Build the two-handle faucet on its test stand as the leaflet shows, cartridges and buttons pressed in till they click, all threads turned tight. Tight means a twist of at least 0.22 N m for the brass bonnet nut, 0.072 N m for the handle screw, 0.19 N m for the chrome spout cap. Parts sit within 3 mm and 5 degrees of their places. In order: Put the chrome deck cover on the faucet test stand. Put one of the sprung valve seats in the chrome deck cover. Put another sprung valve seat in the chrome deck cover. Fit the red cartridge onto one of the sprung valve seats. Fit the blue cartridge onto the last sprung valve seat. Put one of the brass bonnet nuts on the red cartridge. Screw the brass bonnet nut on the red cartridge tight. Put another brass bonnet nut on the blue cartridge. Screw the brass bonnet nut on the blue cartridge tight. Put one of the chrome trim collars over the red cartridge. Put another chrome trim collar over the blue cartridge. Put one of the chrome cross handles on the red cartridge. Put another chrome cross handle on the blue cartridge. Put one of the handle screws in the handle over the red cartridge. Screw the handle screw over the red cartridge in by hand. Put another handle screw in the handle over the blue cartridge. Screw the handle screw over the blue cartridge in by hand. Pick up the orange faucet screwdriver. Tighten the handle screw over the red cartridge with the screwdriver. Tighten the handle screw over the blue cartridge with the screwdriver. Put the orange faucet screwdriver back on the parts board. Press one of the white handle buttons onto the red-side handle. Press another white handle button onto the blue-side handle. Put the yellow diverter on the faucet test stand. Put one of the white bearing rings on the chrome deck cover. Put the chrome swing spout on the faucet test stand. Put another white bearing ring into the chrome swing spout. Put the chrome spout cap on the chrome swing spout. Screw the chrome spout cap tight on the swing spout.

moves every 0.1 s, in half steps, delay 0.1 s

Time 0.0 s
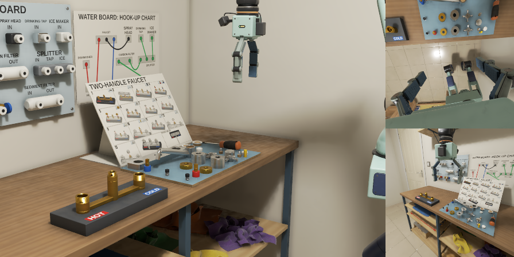C512 R534534605500600500539500592138e617456578

hold
B502502499
B507506496
B513512493
B520517489
B526523486
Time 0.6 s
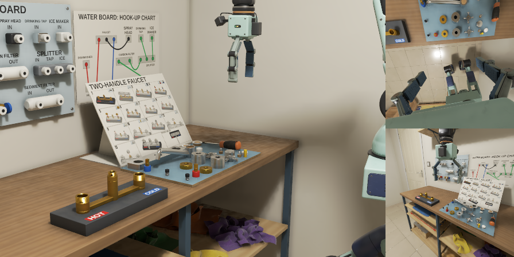C512 R530534606499600500541500591138e614456577

B531527483
B535530481
B537532480
B539535478
B540535478
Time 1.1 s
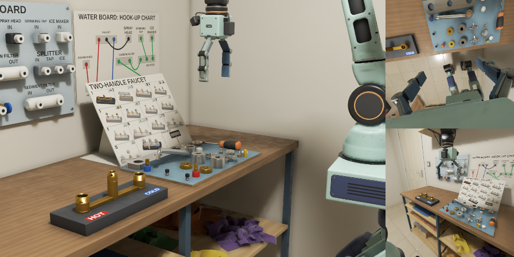C512 R510534606499600500547500588138e593456573

B539534479
B538532480
B534530481
B530526483
B525522486
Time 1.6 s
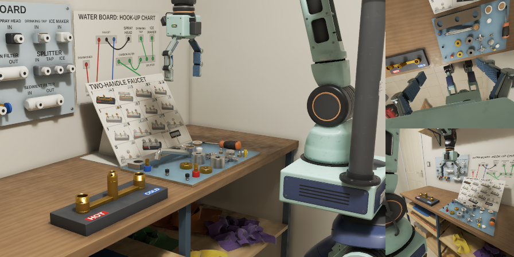C512 R487534609500600500554500584138e567456569

B520517489
B513512493
B506506496
hold
hold
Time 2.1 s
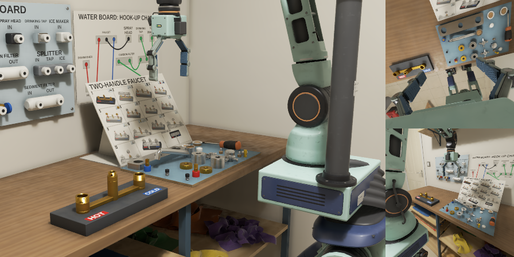C512 R479534610500600500556500583138e555456568

hold
hold
R496490510500490500460
R492488521500476500460
R487522538500454500460
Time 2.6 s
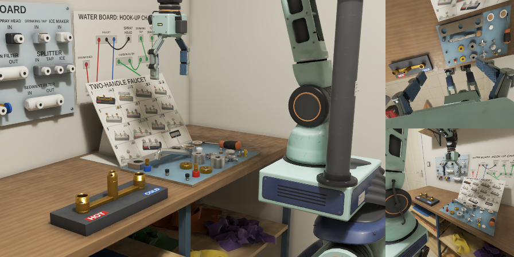C512 R479533612500600500552500586133e555457568

R483560552500438500460
R479578559498432500460
R479582559500430500461
R479580559500430500500
R481578560502430502500
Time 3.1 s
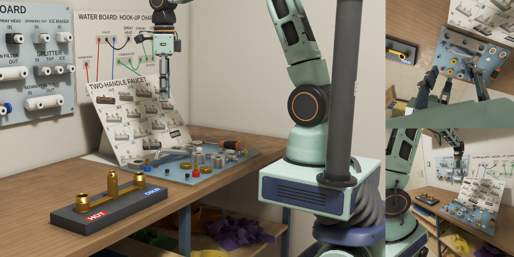C512 R474550626501600499495501600064e546461578

R479580559502430502500
R480578557500430502500
R480580557500430500500
R482582554502432502500
R486588542502444502500
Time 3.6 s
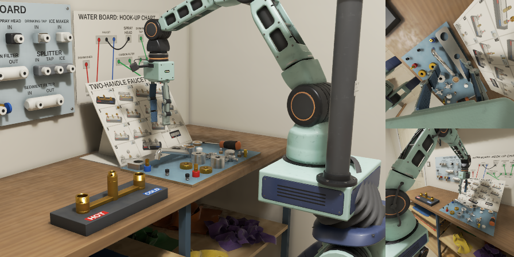C512 R468572642501600499434502575062e536471594

R490590533502460502500
R493582519502478502500
R496564510
R499536504502500500500
hold
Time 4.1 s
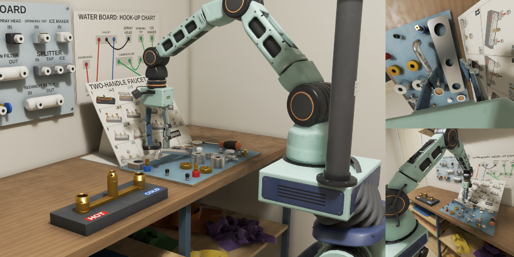C512 R467592649500600499417501556062e531482605

hold
hold
R502516498
R503532496
R500540498
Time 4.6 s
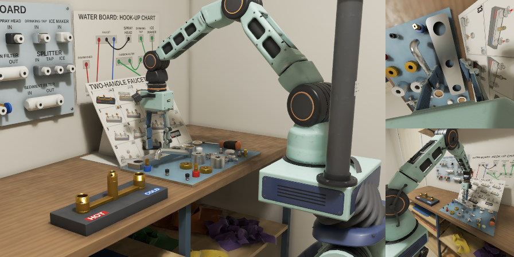C512 R467595648501600500418500557062e530483605

R500534498
R500520500
hold
hold
R500500500502498502460
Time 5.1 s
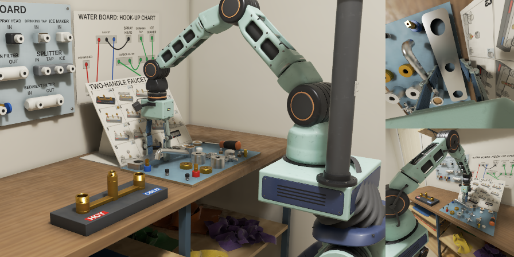C512 R467601648500600500418500557062e528485607

R500500500500498502460
R500500500500500500460
R500500500500502500490
R500500500500500500490
R500500500500500500490
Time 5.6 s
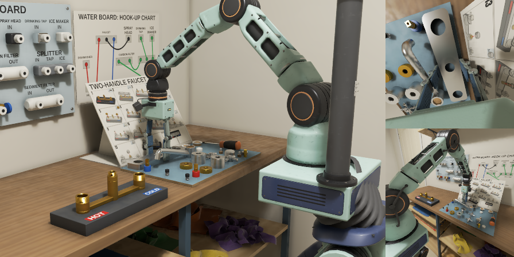C512 R467601648500600500417500556057e529485607

hold
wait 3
R500472500
R500442500
R500412502
R500398500
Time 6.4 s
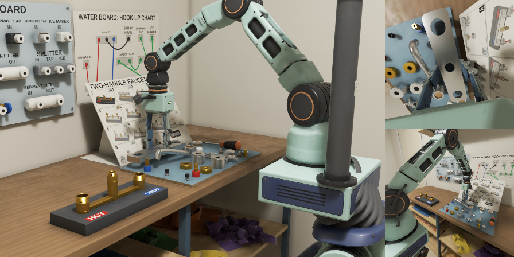C512 R467593648499600500417499556057e531482605

R500388498
R499390492
R495404469
R490424439
R489456413500500498500
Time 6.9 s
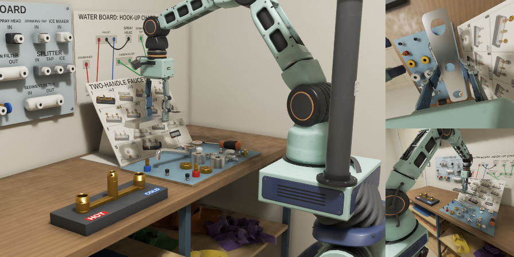C512 R466565644499600500417499556057e537473598

R488486396
R489504392
R489508390
R487508390
R487508390
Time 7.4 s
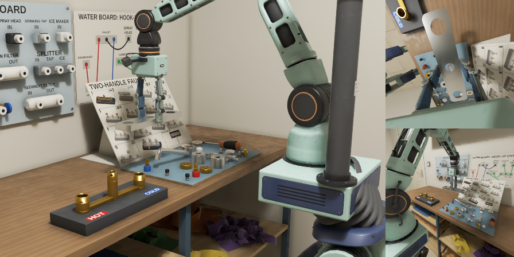C512 R463563615500600501417499556057e540466584

R487508390
R489508392
R489508390
R489508390
R489508390
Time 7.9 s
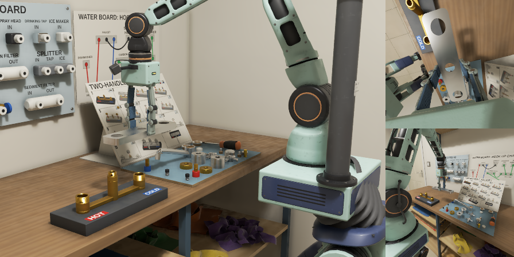C512 R459566585500600501417500556057e540462574

R487508392
R489508392
R489508392
R487508390498498500500
R487508390
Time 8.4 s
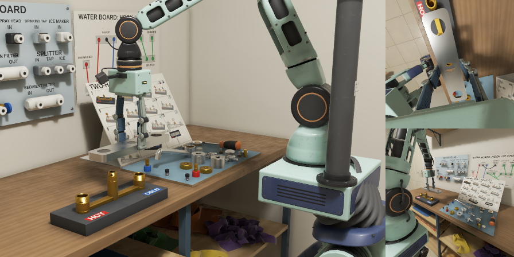C512 R456569556500600501417500556057e536463567

R489508392
R490510397
R492522419
R495532450
R498524477
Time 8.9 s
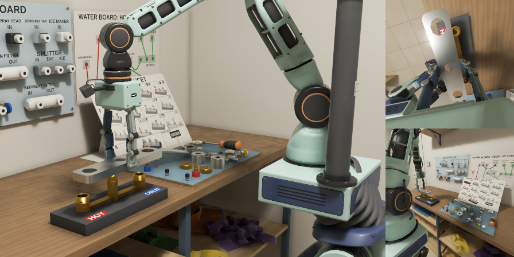C512 R453573530500600500417500556057e527466559

hold
R500498500500500500500
R500498502
R499498504
R491498519
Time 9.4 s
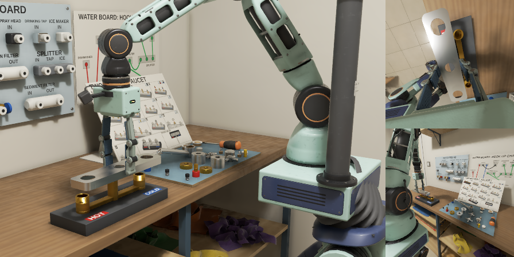C512 R453575528500600500417500556057e525468558

R480498535
R476500544
R476500543
R480508535
R485520526
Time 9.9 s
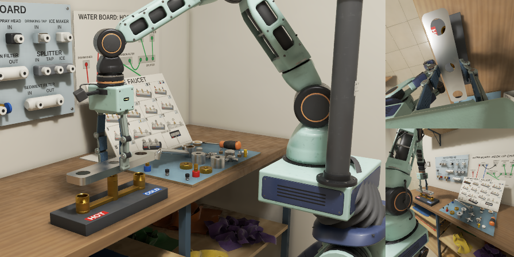C512 R447576538501600500417501556057e523469562

R494530513
R499528504
R502516500
R500504500
hold
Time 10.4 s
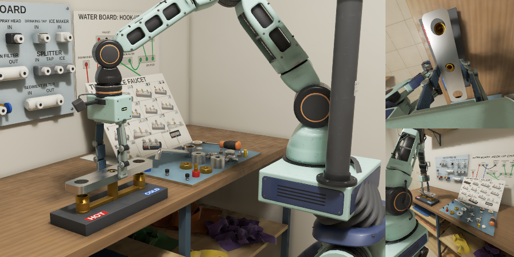C512 R446582540500600500417500556057e520472563

hold
R500500498
R500502498
R502506498
R502508500
R500510500
R500510500
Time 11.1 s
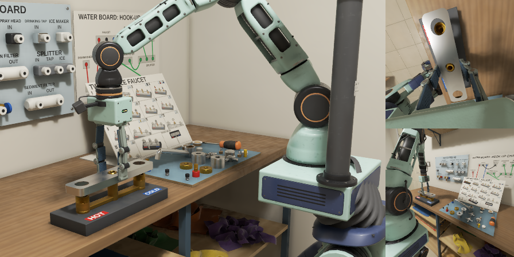C512 R446583540500600500417500556057e520472563

R500510500
R500508500
R500510500
R502510500
R502510500
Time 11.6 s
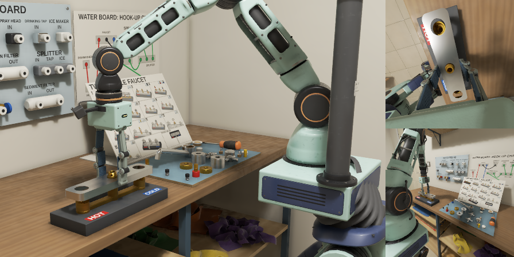C512 R446586540500600500417500556057e518473563

R500510500
R498510500
R500510500
R500508500
R500508500
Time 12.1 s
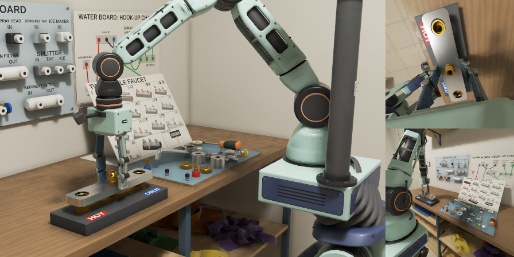C512 R446590540501600500417500556057e517474563

R500508500
R500510500
R500510500
R500510500
R502510500
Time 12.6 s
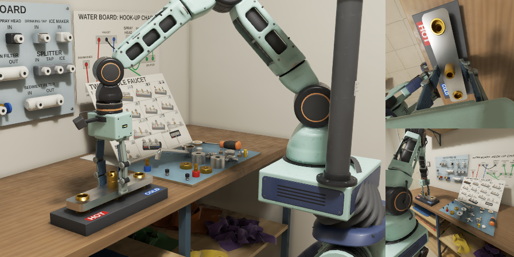C512 R446593540500600500417500556057e516475563

R502510500
R500508500
R500508500
R500510500
R500510498
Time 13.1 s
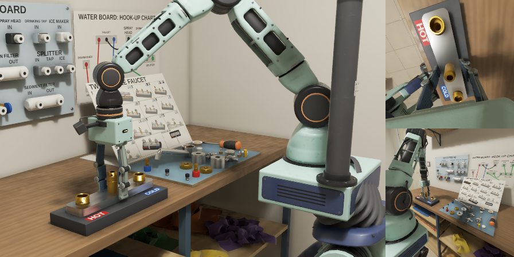C512 R446595540500600500417500556057e514476563

R500498500
hold
hold
hold
hold
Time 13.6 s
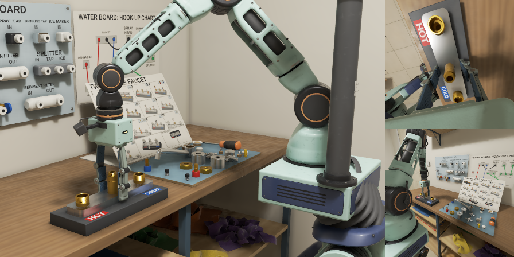C512 R446596540500600500417500556057e514476563

hold
R502500500500500500513
hold
hold
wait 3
R500476498500500500460
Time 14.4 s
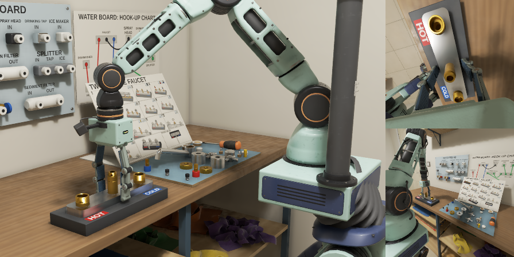C512 R446596540500600500417500556070e514476563

R500448500500500500460
R500420502500500500460
R503410507500502500467
R508416522500512500500
R519430542500524500500
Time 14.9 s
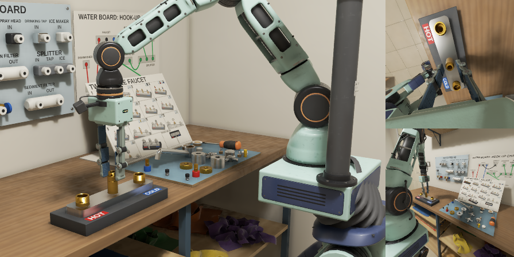C512 R447581541500600500417500556031e521471563

R529460564500542498500
R537490580500558498500
R539508590500566500500
R541514592500566500500
R544518595500566498500
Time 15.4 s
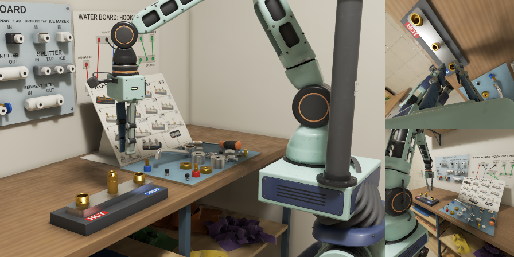C512 R455572558499600500448500585025e534464565

R543520593500564498500
R542518595502566500500
R544518595502566500500
R543518593500564498500
R541520592500562498500
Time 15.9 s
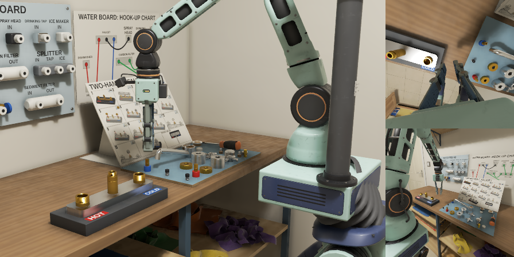C512 R467577584499600500508500600025e540461569

R540530586502562500500
R534540571502554500500
R522550549502534498500
R510554524
R503534507
